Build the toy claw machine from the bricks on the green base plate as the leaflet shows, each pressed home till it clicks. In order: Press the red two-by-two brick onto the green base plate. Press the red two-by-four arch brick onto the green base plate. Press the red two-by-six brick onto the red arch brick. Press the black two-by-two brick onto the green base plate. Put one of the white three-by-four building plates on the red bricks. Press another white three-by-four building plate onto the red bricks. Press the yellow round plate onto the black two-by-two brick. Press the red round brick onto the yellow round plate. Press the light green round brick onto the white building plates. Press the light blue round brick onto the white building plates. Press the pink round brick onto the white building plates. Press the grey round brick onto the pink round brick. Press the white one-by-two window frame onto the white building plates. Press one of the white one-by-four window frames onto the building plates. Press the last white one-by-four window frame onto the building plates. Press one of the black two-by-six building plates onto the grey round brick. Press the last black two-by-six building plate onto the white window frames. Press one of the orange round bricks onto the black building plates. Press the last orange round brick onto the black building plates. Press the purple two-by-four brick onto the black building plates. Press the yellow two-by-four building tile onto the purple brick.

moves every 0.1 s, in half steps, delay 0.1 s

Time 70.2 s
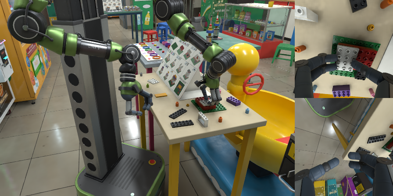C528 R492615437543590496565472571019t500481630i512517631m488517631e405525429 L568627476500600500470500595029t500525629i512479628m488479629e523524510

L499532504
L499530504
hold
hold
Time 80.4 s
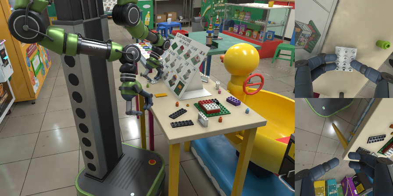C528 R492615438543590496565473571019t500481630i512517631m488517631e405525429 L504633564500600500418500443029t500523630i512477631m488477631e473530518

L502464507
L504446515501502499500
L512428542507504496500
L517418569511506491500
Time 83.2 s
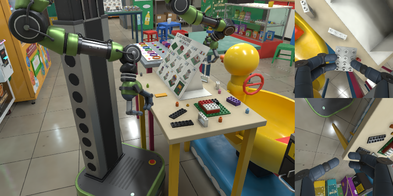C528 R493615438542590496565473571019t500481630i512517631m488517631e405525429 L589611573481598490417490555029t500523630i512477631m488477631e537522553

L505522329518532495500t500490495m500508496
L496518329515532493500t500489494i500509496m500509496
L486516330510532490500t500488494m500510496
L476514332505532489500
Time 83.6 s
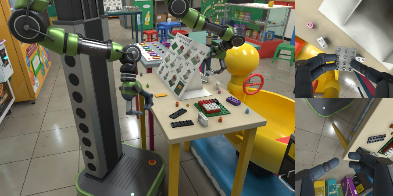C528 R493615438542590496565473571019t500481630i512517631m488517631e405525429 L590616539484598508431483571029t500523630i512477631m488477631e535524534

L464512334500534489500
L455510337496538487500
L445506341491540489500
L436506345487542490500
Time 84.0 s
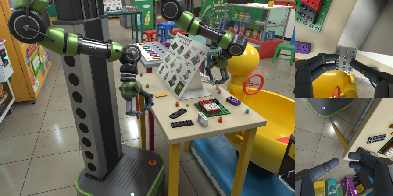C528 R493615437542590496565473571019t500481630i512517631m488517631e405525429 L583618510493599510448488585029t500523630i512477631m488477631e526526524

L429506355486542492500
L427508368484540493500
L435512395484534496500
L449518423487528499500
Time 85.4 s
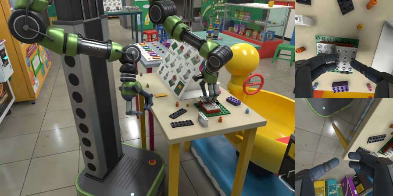C528 R493615437543590496565473571019t500481630i512517631m488517631e405525429 L567623480500600500477500597029t500523630i512477631m488477631e516528517

L501520499500498500500
L501520499
L500514500
hold
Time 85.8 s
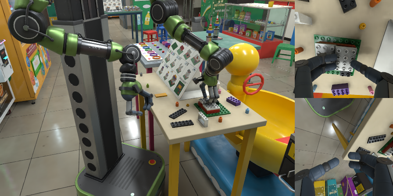C528 R493615437542590496565473571019t500481630i512517631m488517631e405525429 L567626480500600500476500597029t500523630i512477631m488477631e518527515

L499502501
Lt500490496i500508497m500508497
Lt500489495i500509496m500509496
Lt500488494m500510496
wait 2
L499508501
L499514501
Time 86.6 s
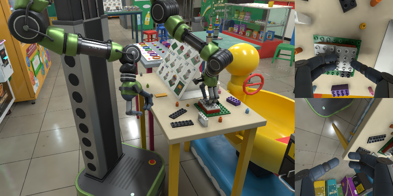C528 R493615437543590496565473571019t500481630i512517631m488517631e405525429 L567626480500600500476500597029t500523630i512477631m488477631e518527515

L499522501
L499528501
L497532503
L499536504
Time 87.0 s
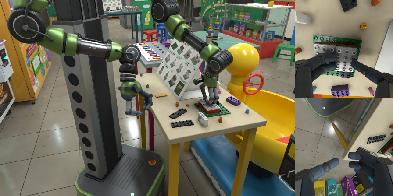C528 R492614438543590496565472571019t500481630i512517631m488517631e405525429 L567627480500600500476500597029t500525629i512478629m488478629e520526513

hold
L497534506
hold
hold
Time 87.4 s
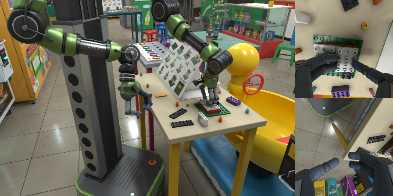C528 R492615438543590496565472571019t500481630i512517631m488517631e405525429 L567628479501600500476501597030t500526628i512479627m488479628e520526513

hold
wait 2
L497518506
L497506506
L497500506
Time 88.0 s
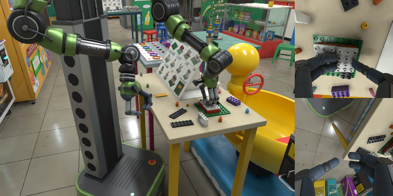C528 R492615437543590496565472571019t500481630i512517631m488517631e405525429 L567627479501600499476501597029t500525629i512479628m488478628e519527514

L499496504
L499494504
hold
hold
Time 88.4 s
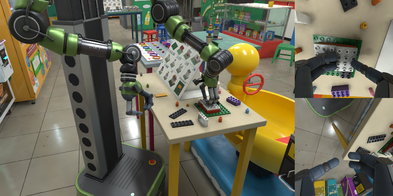C528 R493615437542590496565473571019t500481630i512517631m488517631e405525429 L567627480500600499476501597029t500524630i512478630m488478630e518527515

Lt500490496i500506499m500507498
Li500506498
hold
Lt500490495i500507498
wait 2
L499496501
L500492503
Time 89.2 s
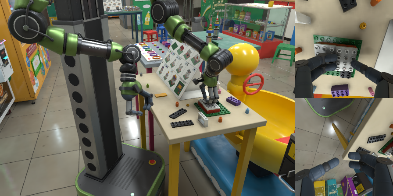C528 R493614437543590496565473571019t500481630i512517631m488517631e405525429 L567626480500600499476501597029t500524630i512478630m488478631e518527515

L500496503
L500504503
L499512501
L499516501
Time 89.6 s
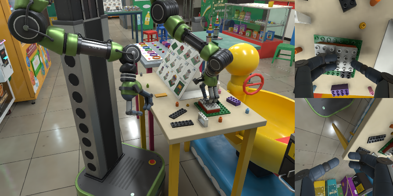C528 R493614437543590496565473571019t500481630i512517631m488517631e405525429 L567626480500600500476500597029t500524630i512478630m488478631e518527516

L500518500
L499524501t500489495m500507497
L499530501t500487494
L499534501t500486494i500507499m500508498
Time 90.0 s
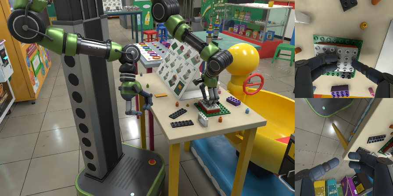C528 R492614438543590496565472571019t500481630i512517631m488517631e405525429 L567627480500600500476500597029t500525629i512479628m488479629e519526514

L499534504i500507499
L499534504m500507499
hold
hold
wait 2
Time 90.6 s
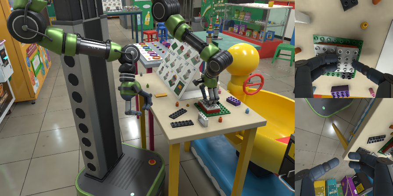C528 R492614438543590496565472571019t500481630i512517631m488517631e405525429 L568628480501600500476501597030t500526628i512479627m488479628e520526513

hold
L499518504
L499506504
L499500504
L499496501
L499494501
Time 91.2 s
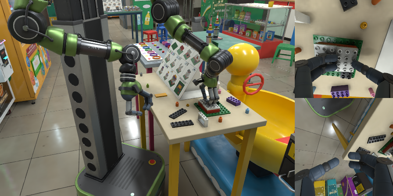C528 R493615437543590496565472571019t500481630i512517631m488517631e405525429 L567627480500600499476501597029t500525629i512479629m488479629e518527515

Li500508498m500508498
Lt500490496i500506499m500506499
Lm500507498
hold
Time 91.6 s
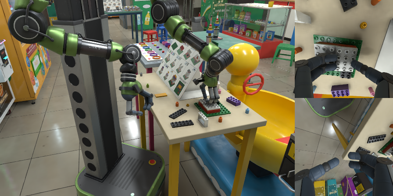C528 R493614437543590496565472571019t500481630i512517631m488517631e405525429 L567627480500600499476501597029t500524630i512478630m488478630e518527515

Li500507498
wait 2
L500494503
L500492503
L500496503
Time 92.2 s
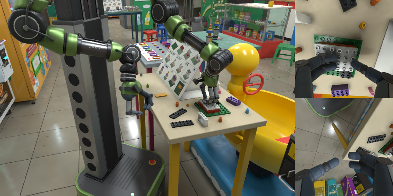C528 R493615437543590496565473571019t500481630i512517631m488517631e405525429 L568626480500600500476500597029t500524630i512478630m488478631e518527516

L501502501
L501504501
L501504501
L501502501
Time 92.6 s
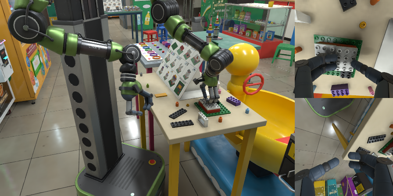C528 R493614437543590496565473571019t500481630i512517631m488517631e405525429 L568626480500600500476500597029t500524630i512478630m488478630e518527515

L500500500
L497500500t500489495m500507497
Lt500490495
L496500501
L494500503
Lt500489495
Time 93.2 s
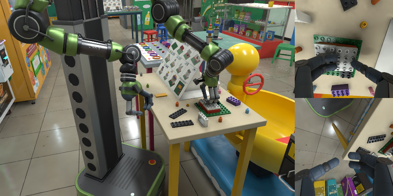C528 R493615437542590496565473571019t500481630i512517631m488517631e405525429 L568627480500600499476501597029t500525630i512479630m488478630e518527515

L499500504t500488494i500508497m500508496
Lt500487493m500509496
Lt500488494m500508496
L501498501t500490495i500506498m500507497
L503498500
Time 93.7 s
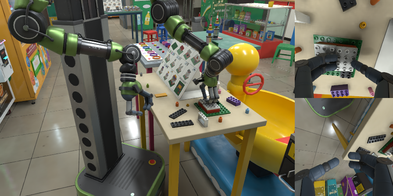C528 R493615437543590496565472571019t500481630i512517631m488517631e405525429 L568627480500600499476501597029t500525630i512479630m488478630e518527515

hold
L499500501
L496504501
L496512501
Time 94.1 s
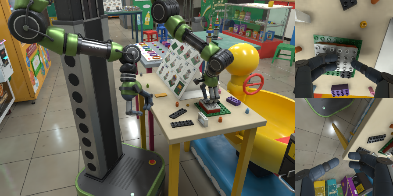C528 R493615437542590496565473571019t500481630i512517631m488517631e405525429 L568627480500600499476501597029t500525630i512479630m488478630e519527515

L497518500t500489495
L497524503t500488495i500507498m500507497
L497530503t500486494m500507498
L497534503
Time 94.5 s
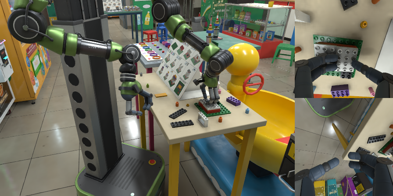C528 R492614438543590496565472571019t500481630i512517631m488517631e405525429 L568627480500600500476500597029t500525629i512479628m488479629e520526514

L497534503
hold
hold
hold
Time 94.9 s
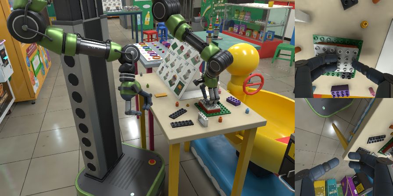C528 R492615438543590496565472571019t500481630i512517631m488517631e405525429 L568628480501600500476500597030t500526628i512479627m488479628e521525513

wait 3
L496518504
L496506504
L497500503
L497496503
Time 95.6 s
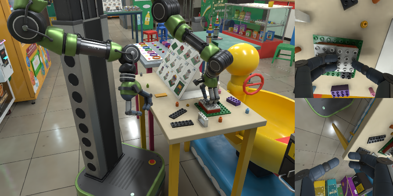C528 R492615438543590496565472571019t500481630i512517631m488517631e405525429 L568627480500600500476501597029t500525629i512479628m488479628e520527514

Lt500486494i500508498m500508498
L497494500
Lt500488494i500507498
Lt500490495i500506498m500506498
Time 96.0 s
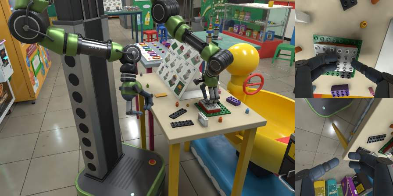C528 R493614437542590496565473571019t500481630i512517631m488517631e405525429 L568627480500600499476501597029t500524630i512478629m488478630e519527515

hold
L500500503
Lt500490496
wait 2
L499496501
L500492503
